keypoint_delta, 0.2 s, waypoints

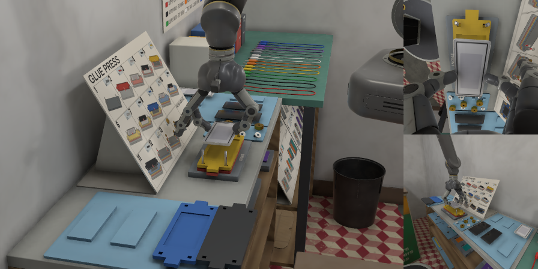R 44 534 1282, 1 100 0, -97 1 24, 52, tips 0 -39 163, 30 100 174, 0 36 164, -30 100 173. Base. Camera 616, 0 39 92, 100 1 0

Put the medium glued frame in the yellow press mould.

R500524495485501504514500495t500503499i500500500m500495499r500500500 B500500500
